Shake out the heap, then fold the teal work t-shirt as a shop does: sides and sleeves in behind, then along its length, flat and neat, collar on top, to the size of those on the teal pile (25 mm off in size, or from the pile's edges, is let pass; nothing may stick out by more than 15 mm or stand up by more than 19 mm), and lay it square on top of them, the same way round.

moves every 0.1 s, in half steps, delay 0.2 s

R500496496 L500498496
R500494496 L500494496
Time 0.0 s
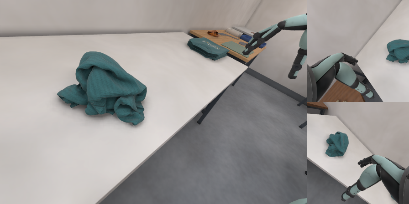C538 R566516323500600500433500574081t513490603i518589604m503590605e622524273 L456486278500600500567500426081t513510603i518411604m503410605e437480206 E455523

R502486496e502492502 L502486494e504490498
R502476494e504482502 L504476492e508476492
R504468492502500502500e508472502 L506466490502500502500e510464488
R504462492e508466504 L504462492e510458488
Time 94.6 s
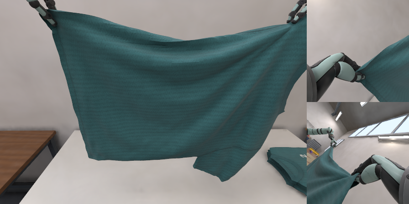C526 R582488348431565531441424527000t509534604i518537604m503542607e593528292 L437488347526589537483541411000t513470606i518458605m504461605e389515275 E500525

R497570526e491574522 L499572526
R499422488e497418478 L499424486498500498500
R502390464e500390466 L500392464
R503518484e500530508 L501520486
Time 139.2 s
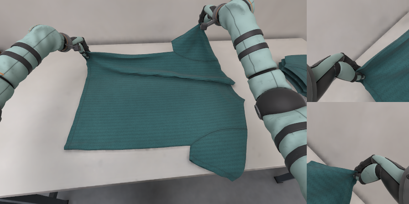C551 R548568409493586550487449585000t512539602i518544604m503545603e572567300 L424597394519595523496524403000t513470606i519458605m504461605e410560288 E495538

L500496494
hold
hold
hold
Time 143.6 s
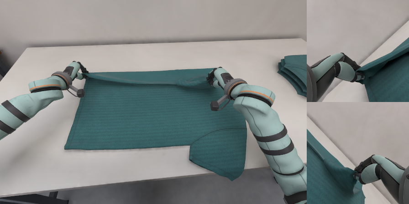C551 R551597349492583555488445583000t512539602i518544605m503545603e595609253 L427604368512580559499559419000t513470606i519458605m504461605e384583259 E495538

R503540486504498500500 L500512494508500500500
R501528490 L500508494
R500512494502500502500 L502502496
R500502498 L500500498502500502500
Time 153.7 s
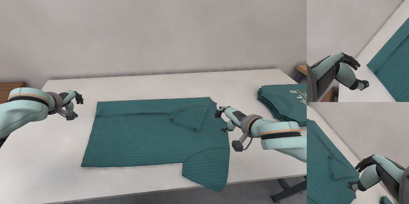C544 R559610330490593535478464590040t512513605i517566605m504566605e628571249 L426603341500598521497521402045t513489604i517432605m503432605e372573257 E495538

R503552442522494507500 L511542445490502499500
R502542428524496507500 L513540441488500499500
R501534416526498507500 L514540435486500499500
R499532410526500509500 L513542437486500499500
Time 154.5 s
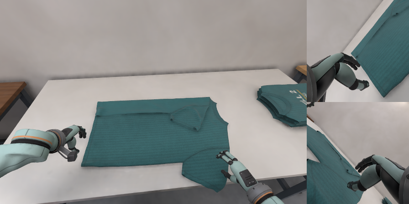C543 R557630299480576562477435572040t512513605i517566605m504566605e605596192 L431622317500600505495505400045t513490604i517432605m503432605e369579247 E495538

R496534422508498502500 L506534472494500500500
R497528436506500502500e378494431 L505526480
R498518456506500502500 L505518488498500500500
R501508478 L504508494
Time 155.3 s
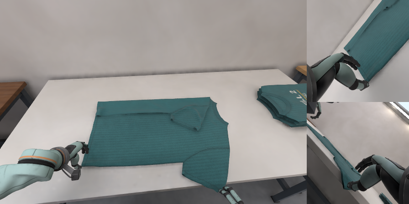C543 R556639279479571568478429567040t512513605i517566605m504566605e569596169 L432632309500600501496501400045t513490604i517432605m503432605e370583242 E495538

hold
R500498502 L500498500
L500498502
hold
hold
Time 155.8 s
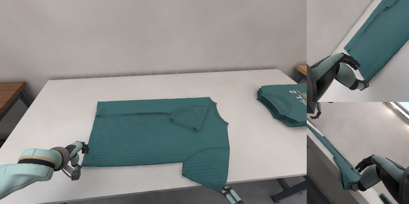C543 R556639280479571568478429567040t512513605i517566605m504566605e570596169 L432632310500600501496501400045t513490604i517432605m503432605e370583243 E495538

hold
E501508
E504530
E507555
E508569
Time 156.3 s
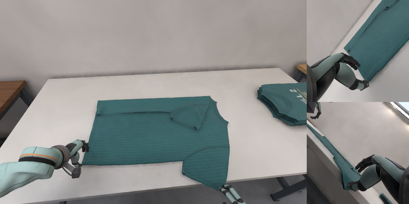C546 R556638280480571568479429567040t512513605i517566605m504566605e570595169 L432631311500600501495501400045t513490604i517432605m503432605e370583244 E495540

E507560
hold
hold
hold
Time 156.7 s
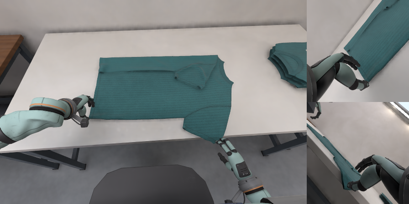C560 R557633282482571568481429568040t512513605i517566605m504566605e568590171 L435626316500600501492501400045t513490604i517432605m503432605e371578251 E497555

hold
hold
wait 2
R504504496506500502500t500495500i500504500m500505500 L500500498t500497500i500501500
R506508492512500505500t500490500i500510500m500510500 L502502498t500490499i500506500m500503500
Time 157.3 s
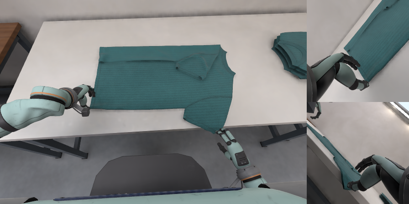C561 R557632282482571568481429568040t512513605i517566605m504566605e568590171 L435625317500600501492501400045t513490604i517432605m503432605e371577252 E497556

R507510488518500507500t500485500i500515500m500515500 L502504498498498502500t500496500i500502500m500501500
R509514486522500507500t500487500i500513500m500513500e471516508 L502504498t500489499i500507500m500504500
R511516489524502509500e489516513 L504504500500498500500t500503500i500499500m500501500
R511516491524502509500e497518516 L504504500500498500500i500498500
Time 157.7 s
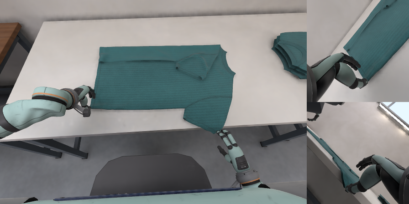C561 R558634281479562576483422560062t512502605i517577606m503577606e561592172 L435627317499600500493500400037t513484604i517436605m503434605e371578252 E497556

R508514492524502507500e503520518 L502506498500498500500m500499500
R508514494524500507500e509522521 L502506498500498500500
R506512498524500509500e515524525 L502506498500498500500
R504512500526502509500e519524527 L502506498500498500500
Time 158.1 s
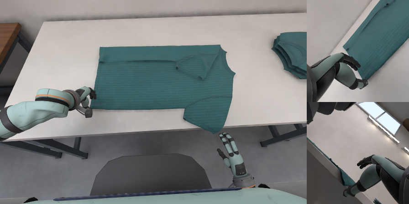C561 R560638279477543587489410542073t512496605i518582605m503582605e560597176 L436629316500600500494500400039t513486604i517434605m503434605e372580252 E497556

R502512502524502507500e520526531 L502506500500498500500
R502512504524500507500e520526533 L502506500500498500500
R502510506524500507500e522528539 L500506498500498500500
R502508508524502507500e522526539 L500504498
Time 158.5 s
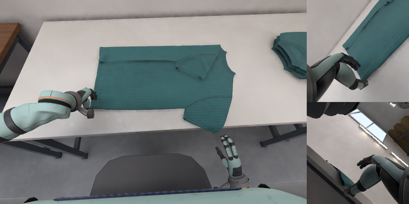C561 R561640279476527593494404526073t512496605i518582605m503582605e564601181 L436631316500600500496500400040t513486604i517434605m503434605e373581252 E497556

R501506510520502505500e516524537 L500504498
R499504514516500505500e510520533 L500506500500498500500
R499500518e511514527 L500504500
R497498524502500500500e513508519 L502504498
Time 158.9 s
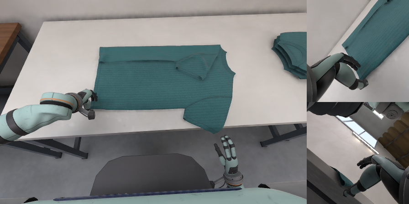C561 R561642281477509597498400509073t512496605i518582605m503582605e568607189 L436632316500600500497500400040t513486604i517434605m503434605e373582251 E497556

R492498530e517508521 L502504498
R492498532e519510523 L500504498
R492496528e511508519
R495496522 L502500500
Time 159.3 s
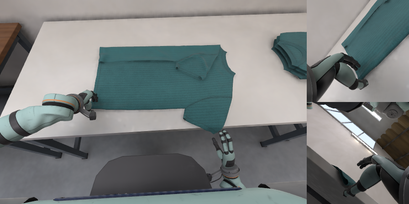C561 R560642287476507597499400507073t512496605i518582605m503582605e571610194 L436634316500600499497499400040t513486604i517434605m503434605e374583251 E497556

R497496510
hold
L500496498
R500498500
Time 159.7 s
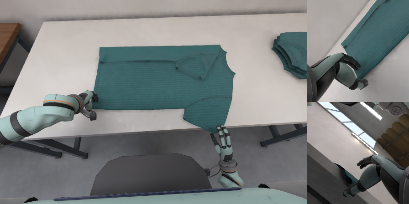C561 R559642291477507597499400507073t512496605i518582605m503582605e573611197 L436634316500600499497499400040t513486604i517434605m503434605e374584251 E497556

Rt500502500i500497500m500497500
Rt500504500i500495500m500495500
hold
Rt500504500i500496500m500495500
Rt500504500i500495500m500495500
Rm500495500
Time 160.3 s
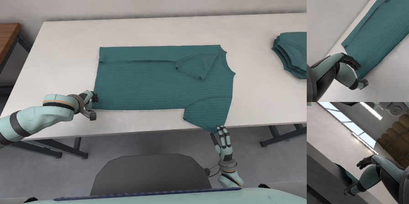C561 R559642291477507597499400507066t513500605i517578605m504578605e573611197 L436634316500600499497499400040t513486604i517434605m503434605e374583251 E497556

Rt500504500i500495500m500495500
Rt500504500i500495500m500495500
Ri500495500m500495500
Rt500504500i500495500m500495500
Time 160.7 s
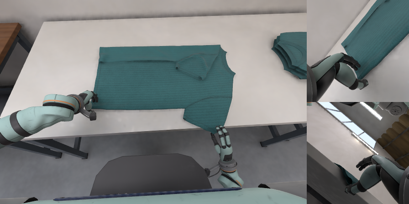C561 R559642291477507597499400507056t513504605i517572605m504572605e573611197 L436634316500600499497499400040t513486604i517434605m503434605e374583251 E497556

Ri500495500m500495500
Rt500503500i500495500m500495500
Rt500504500i500495500m500495500
Rt500504500i500495500m500495500
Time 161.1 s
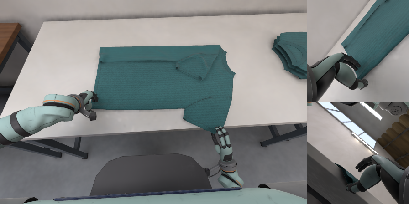C561 R559642291477507597499400507047t513508605i517567605m504567605e573611197 L436634316500600499497499400040t513486604i517434605m503434605e374583251 E497556

Rt500504500i500495500m500495500
Rt500504500i500495500m500495500
Rt500505500i500495500m500495500
Rt500505500i500495500m500495500
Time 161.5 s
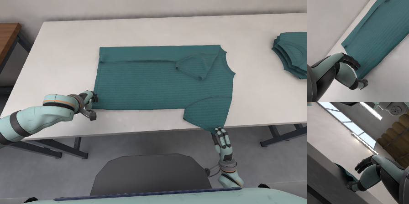C561 R559642291477507597499400507036t513512605i517560605m504560605e573611197 L436634316500600499497499400040t513486604i517434605m503434605e374583251 E497556

Rt500505500i500495500m500495500
Rt500506500i500495500m500495500
Rt500506500i500494500m500495500
Rt500506500i500494500m500495500
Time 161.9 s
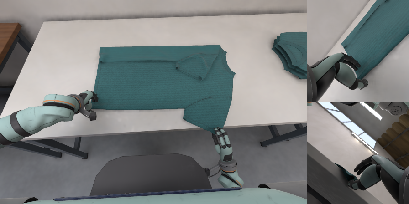C561 R559642291477507597499400507024t513517605i517554605m504554605e573611197 L436634316500600499497499400040t513486604i517434605m503434605e374583251 E497556

Rt500506500i500494500m500494500
Rt500506500i500494500m500494500
Rt500506500i500494500m500494500
Rt500506499i500494499m500494499
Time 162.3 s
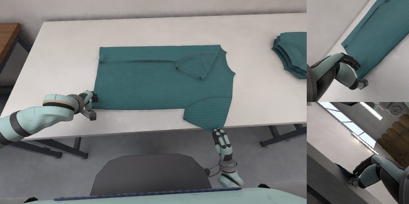C561 R559642291477507597499400507011t513524605i517548606m504548606e573611197 L436634316500600499497499400040t513486604i517434605m503434605e374583251 E497556

Rt500506499i500493498m500494499
Rt500506500m500494500
hold
Rt500507498m500498499
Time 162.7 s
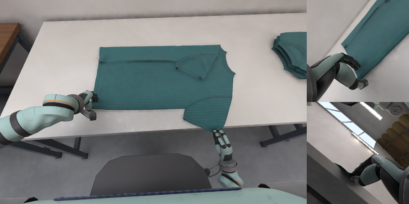C561 R559642291476507597499400507001t513529605i517542605m504542605e573611197 L436634316500600499497499400040t513486604i517434605m503434605e374583251 E497556

Rt502520492i499487494m501493495
Rt503530486i497480490m501489493
Rt504532484i498478489m501488493
Rt504532484
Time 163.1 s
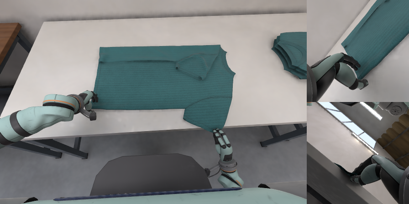C561 R559642291477507597499400507000t513529605i517542605m504541606e573611197 L436634316500600499497499400040t513486604i517434605m503434605e374583251 E497556

hold
hold
Rt503533483
hold
hold
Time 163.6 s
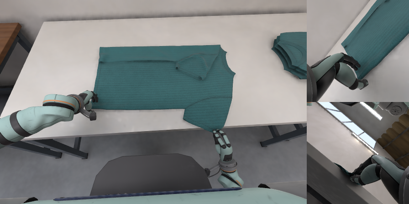C561 R559642291477507597499400507000t514529605i518540605m503538605e573611197 L436634316500600499497499400040t513486604i517434605m503434605e374583251 E497556

L500498500
L500502500
L502506498
L502506498
L500506498
L500506498
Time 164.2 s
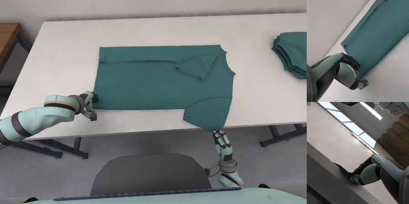C561 R559642291477507597499400507000t514529605i518540605m503537604e573611197 L436636316500600499497499400040t513486604i517434605m503434605e374584250 E497556

L500506500
L500506500
L502506498
L502506498
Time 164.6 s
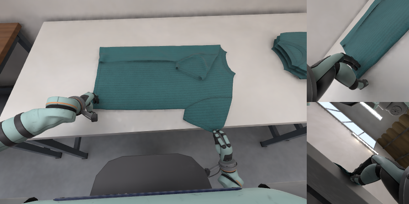C561 R559642291477507597499400507000t514529605i518540605m503537604e573611197 L436638316500600499497499400040t513486604i517434605m503434605e375585250 E497556

L500506498
L500508498
L500496500
L500496498
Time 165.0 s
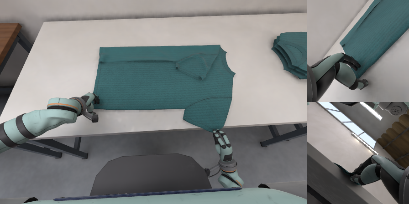C561 R559642292476507597499400507000t514529605i518540605m503537604e573611198 L436639317500600500497500400039t513486604i517435605m503435605e375586250 E497556

hold
hold
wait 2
Lm500500501
Li501500501
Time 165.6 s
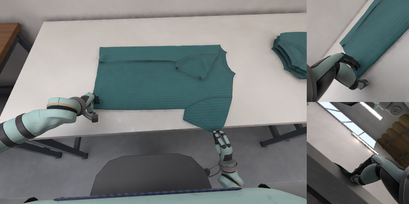C561 R559642291477507597499400507000t514529605i518540605m503537604e573611197 L436639316500600500497500400040t513486604i518434605m503434605e375586250 E497556

L500500498
hold
L502502498
Li500502500m500501500
L500502500t500493500i500506499m500503499
Lt500497501i500505500m500504500
L500502500t500495500i500505499m500502500
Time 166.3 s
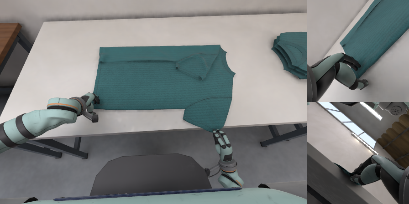C561 R559642292477507597499400507000t514529605i518540605m503537604e573611198 L436639316500600500497500400039t513486604i518435606m503435605e375586250 E497556

L500502502t500501500i500501500
L500502502t500497500i500504500m500504500
L500500502t500494499i500505499m500502500
L500500504t500501500i500501500m500500501
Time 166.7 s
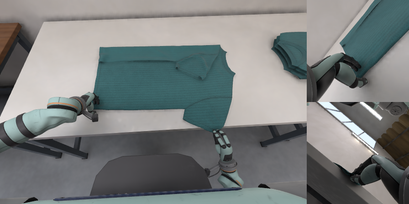C561 R559642292477507597499400507000t513529605i518540605m503537604e573611198 L436639317500600500497500400031t513482604i518439605m503439605e375586250 E497556

L500502504t500497500i500505500m500504500
L500500504t500497501m500504501
L500500504t500497500m500504500
Lt500496500i500505500m500505500
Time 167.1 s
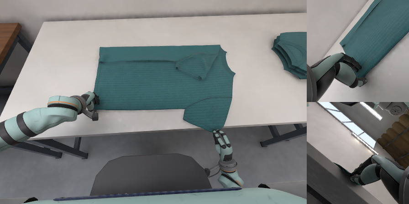C561 R559642292477507597499400507000t513529605i518540605m503537604e573611197 L436639318500600500497500400023t513479604i518444605m503443605e375586251 E497556

L500502502t500495500i500505500m500505500
L500500504t500496500i500505500
L500502504t500496500i500505500m500504500
L500502502t500495500i500505500m500505500
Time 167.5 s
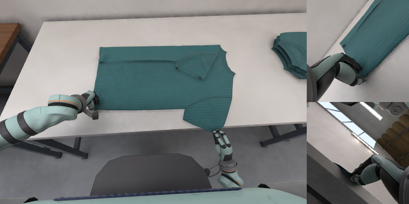C561 R559642292477507597499400507000t513529605i518540605m503537604e573611197 L436639319500600500497500400013t513474605i518449605m503448605e375586251 E497556

L500502502i500505500
L500502504t499495500i500505500m500504500
Lt499495500i500505500m500505500
Lt499495500i500505500
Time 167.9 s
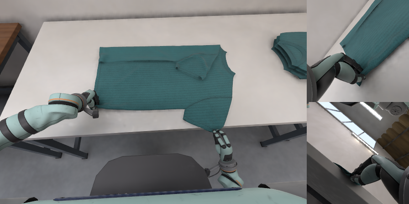C561 R559642292477507597499400507000t513530605i518540605m503537604e573611197 L435639320500600500497500400004t513470605i518454605m504453605e376586252 E497556

Lt500494499i500506498m500505500
Lt500492499i500506498m500505500
Lt500494499i499503499m500505500
Lt501488497i499507498m500502499
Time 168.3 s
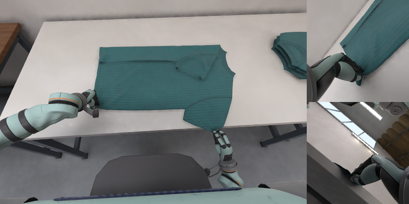C561 R559642292477507597499400507000t513530605i518540605m503537604e573611197 L436639320500600500497500400000t513469606i518458606m503457605e376586252 E497556

Lt502476490i497514493m501507496
Lt504467484i497521489m501510494
Lt504466482i496522488m501511494
hold
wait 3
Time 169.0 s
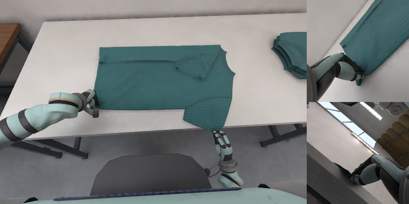C561 R559642292477507597499400507000t513530605i518540605m503537604e573611197 L436639320500600500497500400000t513468606i518459605m503460605e376586252 E497556

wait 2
R500486502498500500500 L498498500
R500472506494498498500 L498494502502500500500
R499458510490498497500 L500486504506500500500
R499448514488498497500 L500480504508500500500
R499444516488498495500 L500478504508500500500
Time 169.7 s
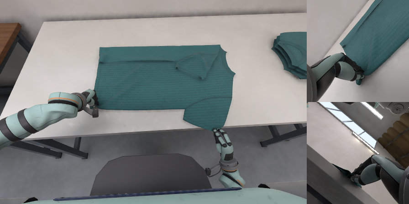C561 R559638292476511596497401510000t513530605i518540605m503537604e574609194 L435638320500600501497501400000t513467605i518459605m503461605e375586252 E497556

R499446518488498495500 L500480506508500500500
R499448522488498497500 L500482506506500500500
R499448522488498497500 L500482506506500500500
R499450524490498495500 L500480506506500500500
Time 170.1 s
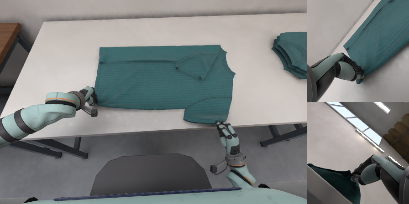C561 R559627297475521594495402520000t513530605i518540605m503537604e578605189 L435634322500600506497506400000t513467605i518459605m503461604e375585251 E497556

R499452526490500495500 L500480508504500500500
R496452530490500497500 L499482510
R496452532490500497500 L499484510502500500500
R498452534490500495500 L499484510504500500500
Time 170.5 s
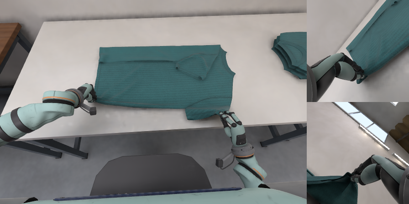C561 R559618302475529592492404528000t513530605i518540605m503537604e581603188 L435631324500600510497510401000t513467605i518459605m503461604e375584252 E497556

R498454536490500495500 L497484510504500500500
R496458538490500497500 L497484510504500500500
R496458538490500497500 L499486510
R498462538488502495500 L499486512502500500500
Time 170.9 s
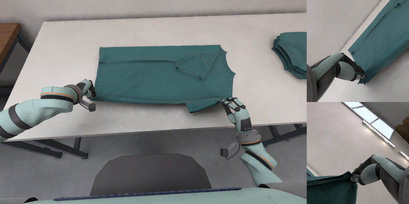C561 R558607311475538589490408537000t513530605i518540605m503537604e586605194 L435627327500599512497512401000t513467605i518459605m503461604e374583253 E497556

R496464540486502495500 L499486512
R496466542484502495500 L499488514500500500500
R496468544484502495500 L499488516498500500500
R496470544484502495500 L499488516496500500500
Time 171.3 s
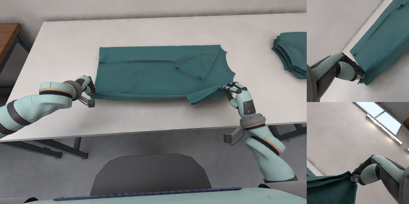C561 R558600320477547585488412546000t513530605i518540605m503536604e591607205 L435625329500599513497513401000t513467605i518459605m503461604e375582255 E497556

R495472546482502495500 L499490518496500500500
R495472548482502493500 L499490518496500500500
R495474548482504493500 L497490518
R496480538486504495500 L499492514498500500500
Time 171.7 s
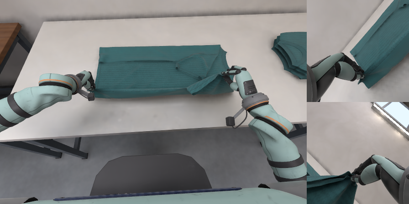C561 R557595331479559578486419557000t513530605i518540605m503536604e597609221 L435623334500599510497510401000t513467605i518459605m503461604e376581259 E497556

R497484526490502497500 L499494510
R499490512
hold
hold
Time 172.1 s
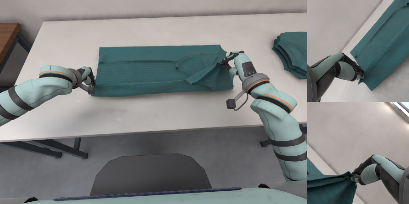C561 R557591338482567572485426565000t513530605i518540605m503537604e600609232 L434623336500600508497508400000t513467605i518459605m503461604e376580261 E497556

hold
hold
L500498500
hold
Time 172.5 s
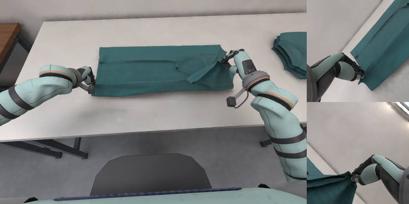C561 R557591339482567572485426565000t513530605i518540605m503537604e599609232 L434622337500600509497509400000t513467605i518459605m503461604e376581261 E497556

Rt504532484
hold
hold
hold
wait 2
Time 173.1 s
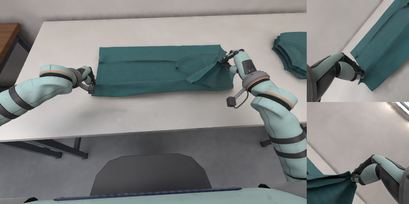C561 R557591338482567572485426565000t513530605i518540605m503537604e599609232 L434623337500600509497509400000t513467605i518459605m503461604e377581261 E497556

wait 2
R499496512494500498500 L500496504498500500500
R496498528488502495500 L499494510496500500500
R494500542484504495500 L497496518496500500500
R493502552478504495500 L497496522494500500500
R493504556476504493500 L497494522494500500500
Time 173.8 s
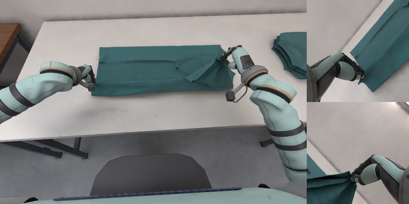C561 R556592344485573567484431571000t513530605i518540605m503537604e600608241 L434622339500600506497506400000t513467605i518459605m503461604e377580263 E497556

R493506554476504493500 L499496520494500500500
R493506550476504493500 L499496518494500500500
R493508548476504493500 L499496518494500500500
R493514548478504495500 L497498518492500500500
